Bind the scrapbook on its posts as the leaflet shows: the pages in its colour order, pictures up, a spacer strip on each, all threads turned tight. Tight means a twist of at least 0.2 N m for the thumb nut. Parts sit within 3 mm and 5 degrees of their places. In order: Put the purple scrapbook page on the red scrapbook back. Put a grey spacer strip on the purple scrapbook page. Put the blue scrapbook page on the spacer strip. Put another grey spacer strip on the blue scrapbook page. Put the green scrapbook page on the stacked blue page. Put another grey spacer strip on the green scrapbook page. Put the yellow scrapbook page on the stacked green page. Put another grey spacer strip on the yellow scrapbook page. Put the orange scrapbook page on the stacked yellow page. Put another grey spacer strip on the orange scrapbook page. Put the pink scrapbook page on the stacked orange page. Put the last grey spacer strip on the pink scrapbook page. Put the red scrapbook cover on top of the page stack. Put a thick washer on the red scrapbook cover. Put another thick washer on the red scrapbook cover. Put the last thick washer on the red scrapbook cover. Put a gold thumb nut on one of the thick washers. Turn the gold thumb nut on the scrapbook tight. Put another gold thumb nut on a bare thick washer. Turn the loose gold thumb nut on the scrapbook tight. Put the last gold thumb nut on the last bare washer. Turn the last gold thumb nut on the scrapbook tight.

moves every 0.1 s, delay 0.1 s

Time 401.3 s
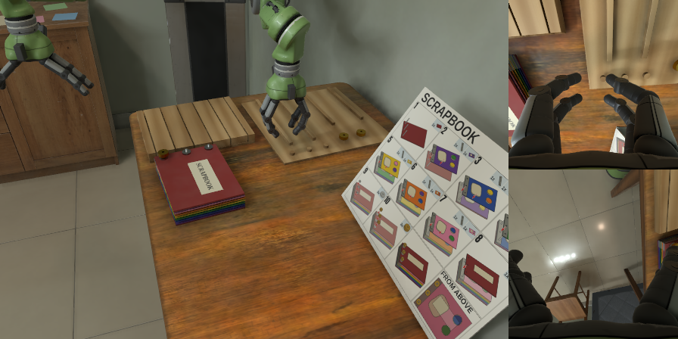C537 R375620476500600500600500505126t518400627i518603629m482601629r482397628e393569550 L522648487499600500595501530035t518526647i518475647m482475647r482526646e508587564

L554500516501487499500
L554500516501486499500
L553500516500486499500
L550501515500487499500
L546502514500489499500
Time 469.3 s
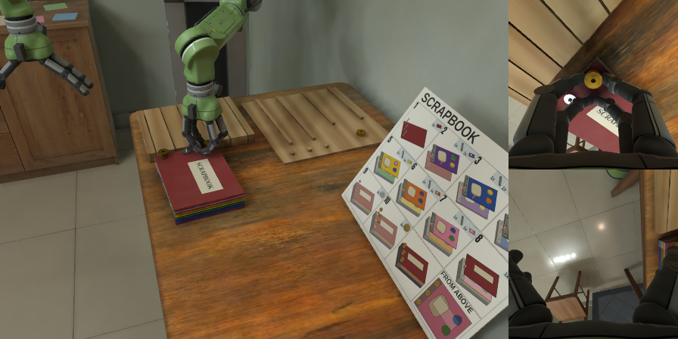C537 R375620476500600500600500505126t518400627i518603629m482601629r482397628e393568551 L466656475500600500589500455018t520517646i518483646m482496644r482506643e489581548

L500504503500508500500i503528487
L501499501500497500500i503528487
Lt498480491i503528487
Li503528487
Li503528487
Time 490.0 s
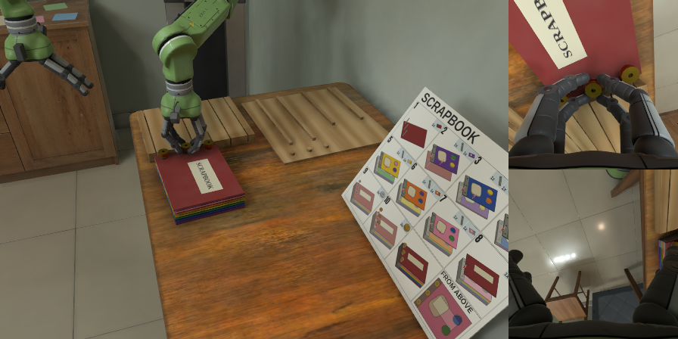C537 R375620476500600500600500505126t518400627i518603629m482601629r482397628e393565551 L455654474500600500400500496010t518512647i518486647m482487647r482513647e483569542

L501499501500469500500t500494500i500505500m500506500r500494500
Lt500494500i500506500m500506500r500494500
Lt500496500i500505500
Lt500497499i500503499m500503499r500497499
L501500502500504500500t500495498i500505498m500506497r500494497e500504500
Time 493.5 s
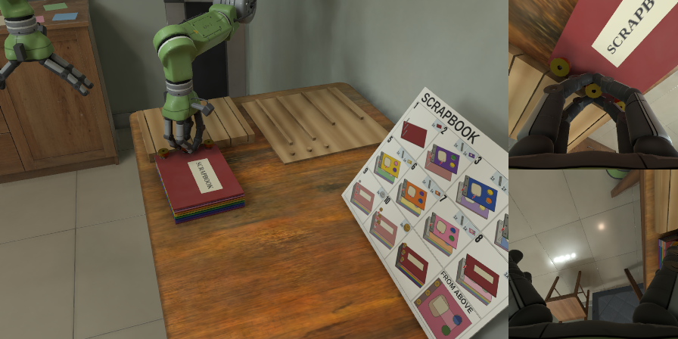C537 R374621476500600500600500505126t518400627i518603629m482601629r482397628e393565551 L455654474500600500440500420000t519506646i518492646m482494646r482508646e484588546

Lt499507501i500495501
hold
L501500500500496500500t500501500
L501500500500476500500m500499500
L501499501500453500500
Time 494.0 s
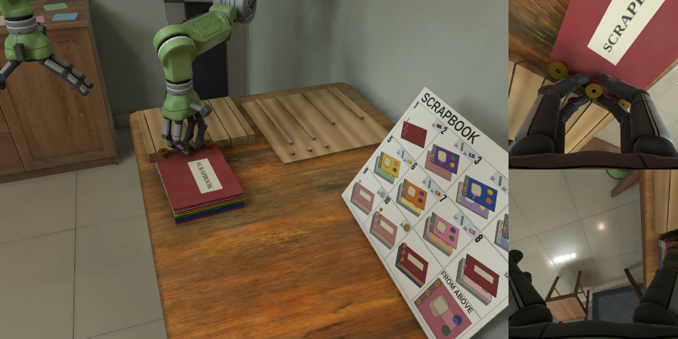C537 R374621476500600500600500505126t518400627i518603629m482601629r482397628e393565551 L455654474500600500441500419012t518514647i518486647m482487647r482514647e484588546

L501499501499442500500
L501499501499440500500
L500499501500440501500
L500499501500440501500
L501500501500440500500
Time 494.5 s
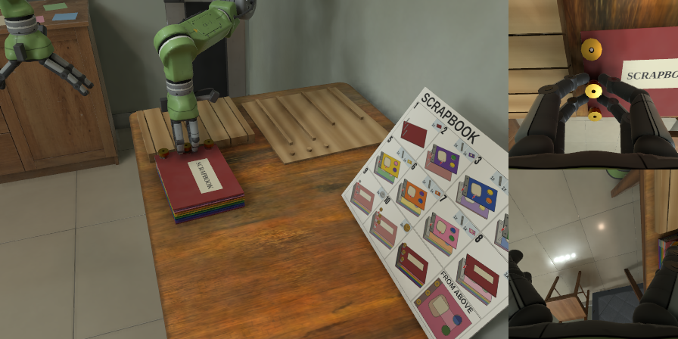C537 R375620476500600500600500505126t518400627i518603629m482601629r482397628e393565551 L455654474500600500540500408012t518514647i518486647m482486647r482514647e484585546

L501499501500439500500
L501499501500440500500
L501499500500440500500
L500499501500440501500
L500499501500440501500
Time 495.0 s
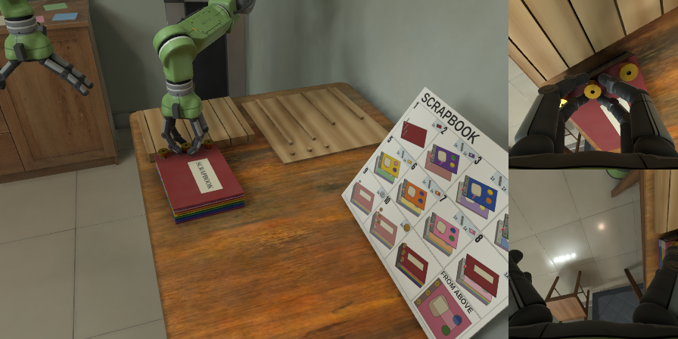C537 R375620476500600500600500505126t518400627i518603629m482601629r482397628e393565551 L455654474500600500600500494012t518514647i518486647m482486647r482514647e484581546

L501500501500440500500
L501499500500439500500
L501499501500440500500
L501499501500440501500
Re500499498 L500499501500440501500e500501499
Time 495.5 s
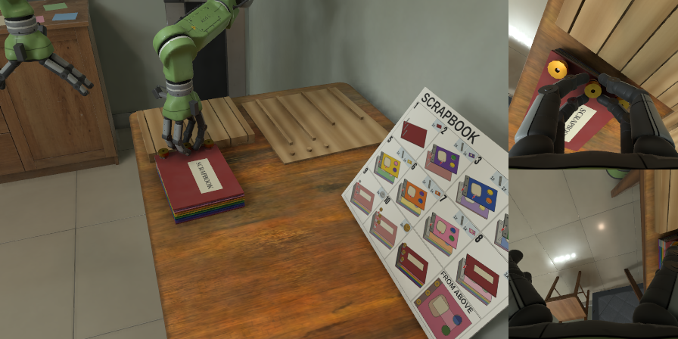C537 R374621476500600500600500505126t518400627i518603629m482601629r482397628e393565551 L455654474500600500542500591012t518514647i518486647m482486647r482514647e484576545

L501499501500439500500
L501500501500440500500
L500498500500440500500
L501499501500440500500
L501499501500440500500
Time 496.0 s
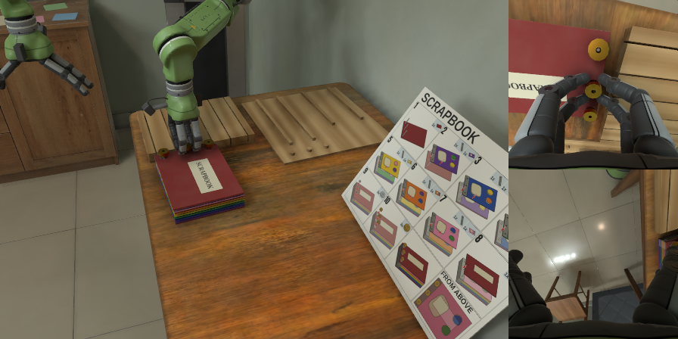C537 R375620476500600500600500505126t518400627i518603629m482601629r482397628e393565551 L455654474500600500447500585012t518514647i518486647m482486647r482514647e483575544

L501500501500440500500
L501499501500440500500t500497500i500503500m500503500r500497500
L501499501499440500500t500495500i500505500m500505500r500495500
L501499501499444500500t500495500i500506500m500505500r500494500
L500499501500464500500t500495500i500506500m500505500r500494500
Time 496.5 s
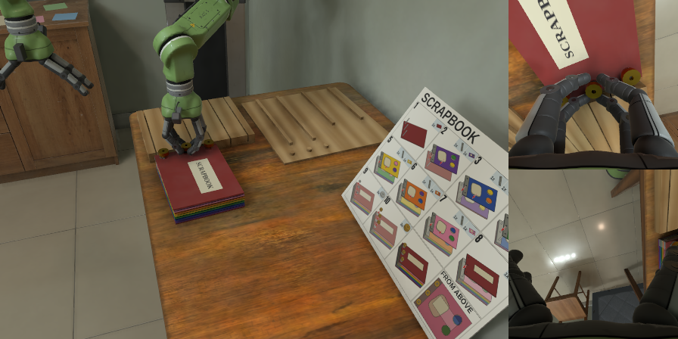C537 R375621476500600500600500505126t518400627i518603629m482601629r482397628e393565551 L455654474500600500400500492006t518511647i518489647m482489647r482511647e483570543

Lt500495500i500506500m500505500r500499500
L500499501500498500500t500497500i500502500m500503500r500498500
Lt500497498i500505497m500506497r500494497
L501500501500504500500t500496497i500508496m500508496r500491496
L501500501500524500500i500508496m500508496
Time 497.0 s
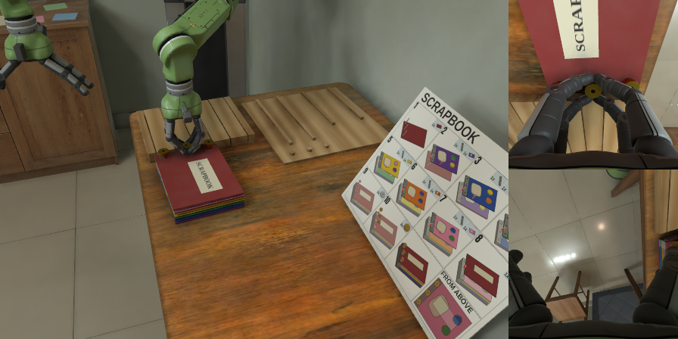C537 R375621476500600500600500505126t518400627i518603629m482601629r482397628e393565551 L455654474500600500404500472000t518507646i518494647m482493646r482507646e483570543

L501499500500547500500t500494498i500509497m500508497r500490497
L501498501500559501500i500510496m500508496r500490496
L501499501500560501500t500493498i500510496m500509496r500489496
L501500501499560500500t500493497i500512495m500511496r500489495
L501499500499560500500t500493496i500512494m500509496r500490495
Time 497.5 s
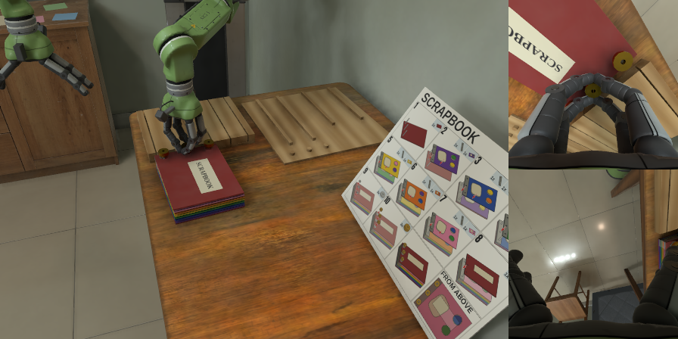C537 R374620476500600500600500505126t518400627i518603629m482601629r482397628e393565551 L455654474500600500417500555000t518506646i518494647m482496645r482504646e483573544

L501499501500561500500t500492496r500489495
L500500501500561500500
L500500501500560500500
L501500501500560500500
L501499501500560500500
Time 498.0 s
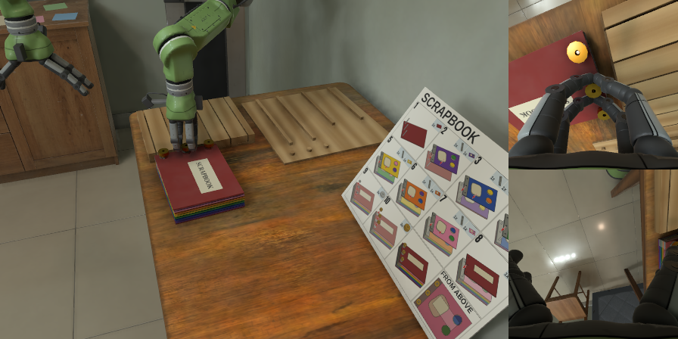C537 R375620476500600500600500505126t518400627i518603629m482601629r482397628e393565551 L455654474500600500511500599000t519506646i518494647m482495646r482506647e484576545

L501499501500560500500
L501500501500560500500i500513494m500511495
L501499501500561500500
L501499501500561500500
L501499501500561500500
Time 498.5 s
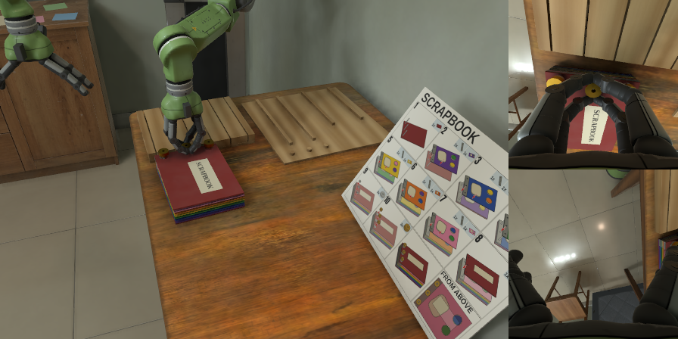C537 R374620476500600500600500505126t518400627i518603629m482601629r482397628e393565551 L455654474500600500594500535000t519506646i518494647m482495646r482506647e484580545

L501500501499560500500
L501499501499560500500
L501499501500560500500
L501500500500561500500
L501499500500561500500
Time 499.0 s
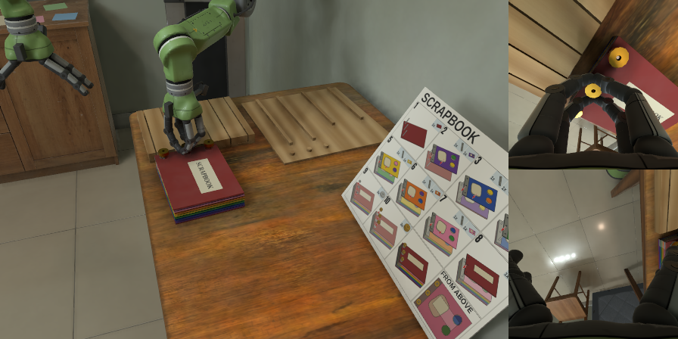C537 R374620476500600500600500505126t518400627i518603629m482601629r482397628e393565551 L455654474500600500574500433000t519506646i518494647m482495646r482506647e484584546

L501499501500560500500
L501500501499560500500
L501499501499560500500t500493497m500510495
L501499501500560500500t500497498i500508496m500506497r500492496
L501499501500556500500t500503500i500499499m500498500r500501499
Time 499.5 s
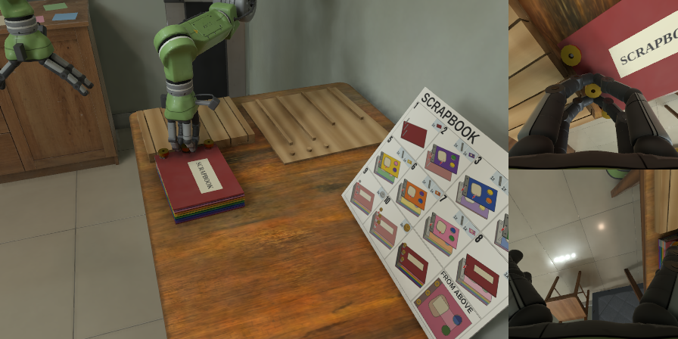C537 R374620476500600500600500505126t518400627i518603629m482601629r482397628e393565551 L455654474500600500474500403000t519506646i518494647m482495646r482506647e484587546

L501499501500536500500t500508501i500493500m500492501r500507500
L501499501500514500500i500492500m500492501r500507500
Lm500492501r500506500
Lt500502500
L501500501499495500500m500498500
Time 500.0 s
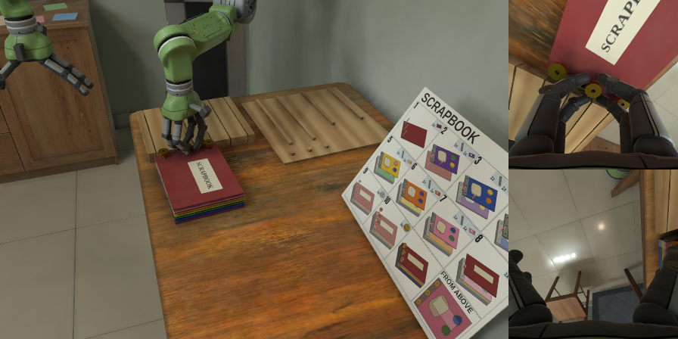C537 R375620476500600500600500505126t518400627i518603629m482601629r482397628e393565551 L455654474500600500436500423011t519514647i518487646m482487647r482513647e484588546

L500500501500475500500
L500499501500454501500
L500499501500442501500
L501500501500440500500
L501499501500439500500
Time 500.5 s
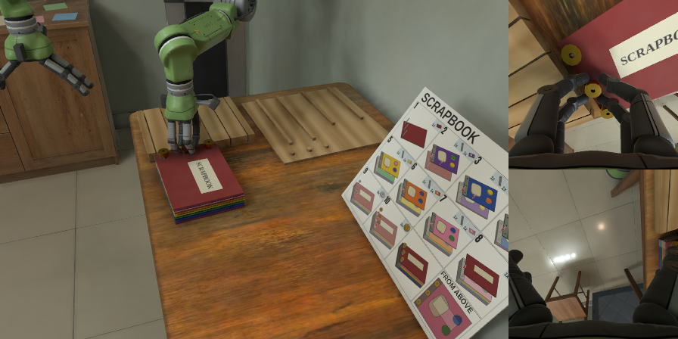C537 R374621476500600500600500505126t518400627i518603629m482601629r482397628e393565551 L455654474499600500497500400012t519514647i518486647m482486647r482514647e484587546

L501499501500440500500
L501499501501440500500
L500499501501440500500
L501499501500439500500
L501500501500439500500
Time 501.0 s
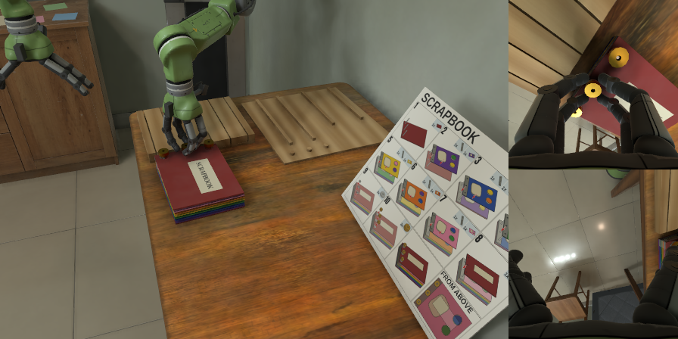C537 R375620476500600500600500505126t518400627i518603629m482601629r482397628e393565551 L455654474500600500588500452012t519514647i518486647m482486647r482514647e484583545

L501499501500440500500
L500499501500440501500
L500499501500440501500
L501499501500439500500
L501499501500440500500
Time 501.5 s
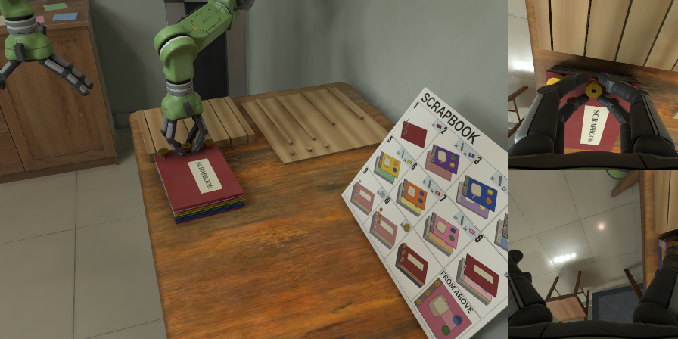C537 R375620476500600500600500505126t518400627i518603629m482601629r482397628e393565551 L455654474499600500583501556012t519514647i518486647m482486647r482514647e484579545

L501500501500440500500
L501499501500439500500
L501499501500439501500
L501499501500440501500
L501499501500440500500
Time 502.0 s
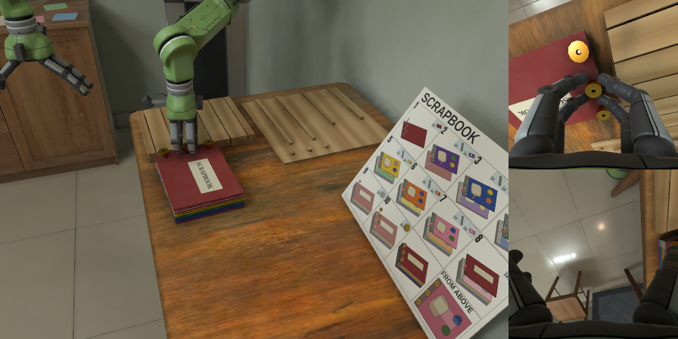C537 R374621476500600500600500505126t518400627i518603629m482601629r482397628e393565551 L455654474499600500487500599012t519514647i518486647m482485647r482514647e484574544

L500499501500440500500
L500499501500440500500
L501500501500440500500
L501499501500440501500t500497500i500503500m500503500r500497500
L501499501500440501500t500495500i500505500m500505500r500495500
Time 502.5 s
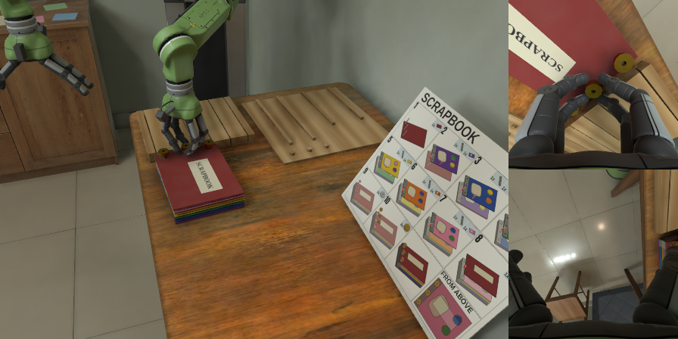C537 R374621476500600500600500505126t518400627i518603629m482601629r482397628e393565551 L455654474500600500406500534012t519514647i518486647m482486647r482514647e483570543

L501499501500444500500t500495500m500505500r500495500
L501500501500464500500t500495500i500505500m500505500r500495500
L500500501500486500500t500495500i500505500m500505500r500495500
Lt500495500i500505500m500506500r500495500
Lt500498499i500503499m500504499r500496499
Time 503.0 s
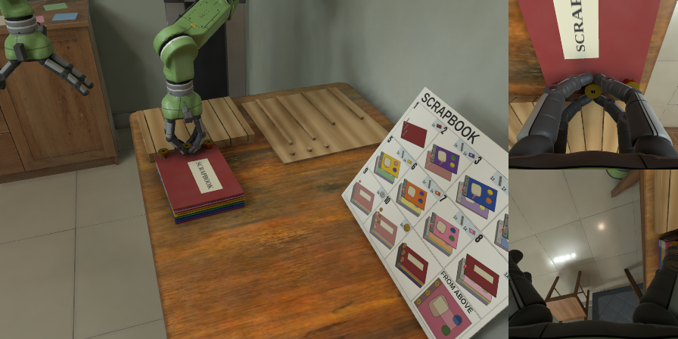C537 R375620476500600500600500505126t518400627i518603629m482601629r482397628e393565551 L455654474500600500405500470000t519507647i518492647m482492647r482508647e483570543

L501499501500504500500t500493497i500510496m500510496r500491496
L501499501500525500500t500495498i500507497m500507497r500493497
L501499501500547500500
L501499501500558500500t500493497i500511495m500510495r500489495
L501499501499560500500t500491496i500514494m500513494r500487494
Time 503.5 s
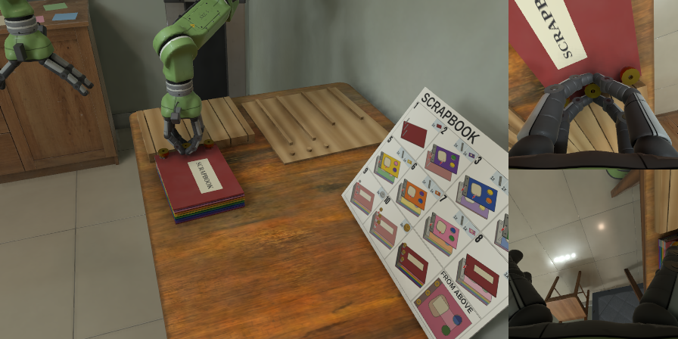C537 R374620476500600500600500505126t518400627i518603629m482601629r482397628e393565551 L455654474500600500401500514000t519505647i518493647m482494647r482507647e483571543

L501499501499560500500
L501499501500560500500
L501499501500561500500
L501499501500561500500
L501499501500560500500
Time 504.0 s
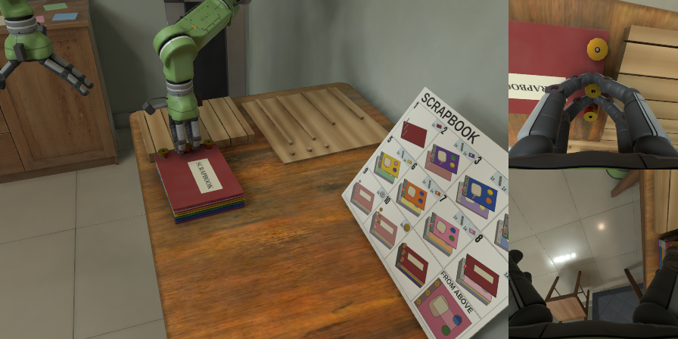C537 R375621476500600500600500505126t518400627i518603629m482601629r482397628e393565551 L455654474500600500478500598000t519505647i518493647m482495646r482506647e484576545

L501499501500560500500
L501499501500561500500
L501499501500560500500
L501499501500560500500
L501499501500560500500
